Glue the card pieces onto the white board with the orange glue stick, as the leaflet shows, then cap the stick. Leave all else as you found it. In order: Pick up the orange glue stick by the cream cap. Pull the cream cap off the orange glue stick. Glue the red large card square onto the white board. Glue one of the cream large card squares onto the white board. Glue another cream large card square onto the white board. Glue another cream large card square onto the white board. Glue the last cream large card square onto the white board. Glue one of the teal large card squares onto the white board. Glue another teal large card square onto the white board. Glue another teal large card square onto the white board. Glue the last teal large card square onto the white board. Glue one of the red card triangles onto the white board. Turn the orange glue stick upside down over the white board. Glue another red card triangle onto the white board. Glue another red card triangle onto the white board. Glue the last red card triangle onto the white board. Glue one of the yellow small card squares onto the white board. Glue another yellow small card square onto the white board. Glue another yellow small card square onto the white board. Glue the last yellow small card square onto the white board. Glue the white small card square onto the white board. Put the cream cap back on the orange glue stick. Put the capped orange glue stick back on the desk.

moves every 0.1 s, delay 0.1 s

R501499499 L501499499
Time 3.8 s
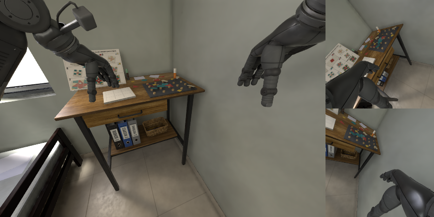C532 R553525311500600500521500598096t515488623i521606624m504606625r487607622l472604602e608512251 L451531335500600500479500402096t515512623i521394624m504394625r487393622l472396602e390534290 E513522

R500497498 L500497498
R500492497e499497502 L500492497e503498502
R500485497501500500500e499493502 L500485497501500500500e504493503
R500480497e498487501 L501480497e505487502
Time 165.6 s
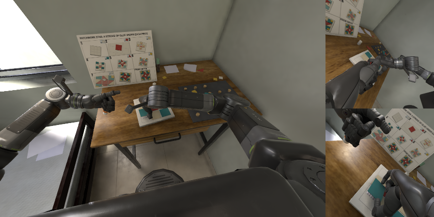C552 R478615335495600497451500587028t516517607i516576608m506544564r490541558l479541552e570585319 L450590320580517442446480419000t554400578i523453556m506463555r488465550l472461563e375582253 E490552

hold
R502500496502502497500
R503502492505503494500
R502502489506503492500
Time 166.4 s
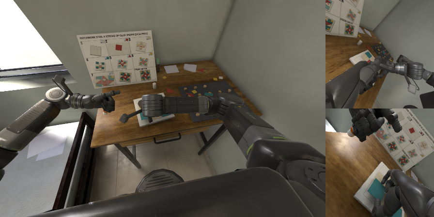C552 R479617331506600506454498589028t516517607i516576608m506544564r490541558l479541552e565585320 L450590320580516442446480419000t554400578i523453556m506463555r488465550l472461563e375582253 E490552

R502506497
R502504499
Rt501504499i501496499r500501499
R501499499t500501500i500499500r500501500
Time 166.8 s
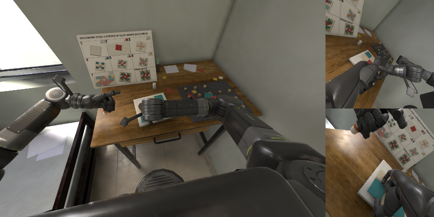C552 R480619329507600505455498589028t516517607i516576608m506544564r490542558l479541552e565587319 L450590320580517442446480419000t554400578i523453556m506463555r488465550l472461563e375582253 E490552

R501498499t500499500i500501500r500499500
R501497499i500502500r500499500
R501496499t500502499i500499499m500499510r500498508l500498507
R498497499t500505499i500495499m500499508r500499507l500498506
R496498498t501506499i501494499m500500503r500501502l500500502
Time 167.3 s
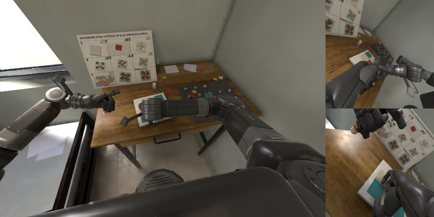C552 R480618329507600505455499589027t516518607i516576607m507543569r490540562l479539556e564586319 L450590320580517442446480419000t554400578i523453556m506463555r488465550l472461563e375582253 E490552

R497499498i501497500m500500503r500501503l501500502
R499499499t501508500i500496501r500500502
R501502500i500496501
R501505499i500495500l500500501
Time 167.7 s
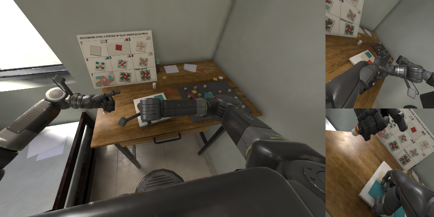C552 R478618329507600505455499589017t517525606i517571608m507543574r490540565l479539559e563587319 L450590320580517442446480419000t554400578i523453556m506463555r488465550l472461563e375582253 E490552

R502505499t500499500i500495500
Rt500499500i500497500
Rt501500500
Rt500499500i500499500
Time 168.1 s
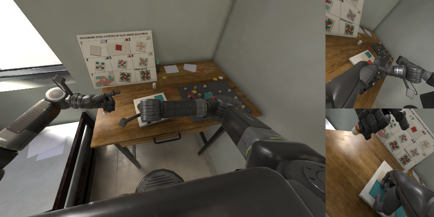C552 R478619329506600505455498589012t517528606i517566607m507543574r490540566l479539560e563587319 L450590320580517442446480419000t554400578i523453556m506463555r488465550l472461563e375582253 E490552

Rt500502499i500496499m500500498r500500498l500500498
R502497499i501496499m500500497r500500497l501500497 L510499505501500499500
R502488499m500500497 L524499515502500496500
R506479501501501501500t500502500i500498500m500500497r500500497l501501497 L536499523503500493500
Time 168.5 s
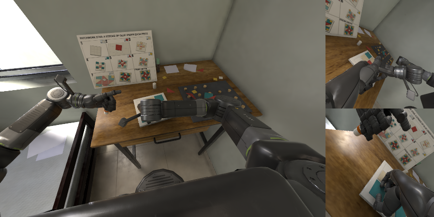C552 R478619329507600505455499589009t517529605i518563606m507543572r490540564l479539557e563587319 L453590321580516442445481418000t554400578i523453556m506463555r488465550l472461563e375583254 E490552

R515476504502503502500t500499501i499503501m500501503r500500502l500500502e510488504 L540498527504499491500
R528477509503506505500t500493501i499509501r500500502e526489501 L542498527505499490500
R540480513504510508500t499488501i498514501m500500502r500501503 L542498527505499490500
R549485516504511509500t498485504i498516504m500500501r500500502l500500502 L542499526506499489500
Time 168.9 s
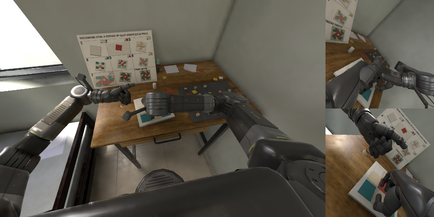C552 R488609332501600509462492592018t517524606i517570607m507544574r490540565l479539559e573583319 L470589333582508443444494418000t554400578i523453556m506463555r488465550l472461563e389593268 E490552

R553488517504511508500t498489504i498511504l500500501 L541500526506499488500e539517526
R553491517503509507500 L536505523506499488500
R552493518503509507500 L528509518505499489500
R552495518503509507500e557486469 L518510511504499492500
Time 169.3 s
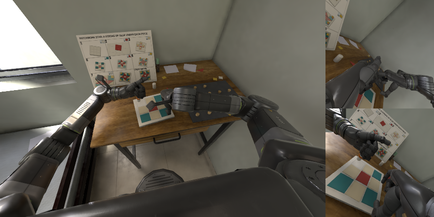C552 R505606339493599513475485596034t515513610i515581611m507544574r490540566l479539560e589582313 L483590342583500444444509417000t554400578i523453556m506463555r488465550l472461563e400598276 E490552

R552496518503508507500e553483465 L508505504
R552496518502508507500
R551497517502508507500 L499499498500500499500
R551498518502508507500
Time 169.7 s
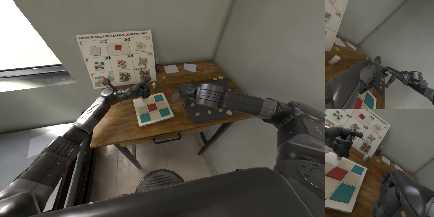C552 R526604347485597518488480597034t515513610i515581611m507544574r490540566l479539560e611576299 L486593345583497445445514417000t554400578i523453556m506463555r488465550l472461563e407601278 E490552

R551500519502508507500 L499499499500500500500
R551500519501508507500
R551501518501508508500
R551502518502509509500 L499499499
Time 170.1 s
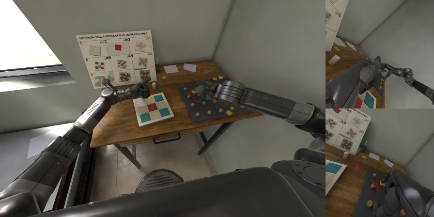C552 R549605356476595522502478598034t515513610i515581611m507544574r490540566l479539560e627564279 L486593345583497445445514417000t554400578i523453556m506463555r488465550l472461563e407601278 E490552

R551504519502511510500
R545506518501510510500
R537510516501509509500
R524509510501506507500
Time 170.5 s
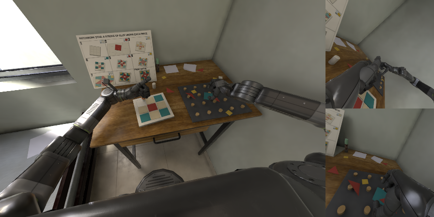C552 R567608364467590527518478596034t515513610i515581611m507544574r490540566l479539560e632557270 L486593345583497445445514417000t554400578i523453556m506463555r488465550l472461563e407601279 E490552

R511505504
R502500500500501501500
hold
hold
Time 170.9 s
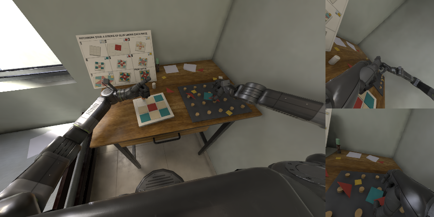C552 R570609366464589528522479595034t515513610i515581611m507544574r490540566l479539560e632556269 L486593345583497444445514417000t554400578i523453556m506463555r488465550l472461563e407601278 E490552

hold
hold
R498498499
R497498499
hold
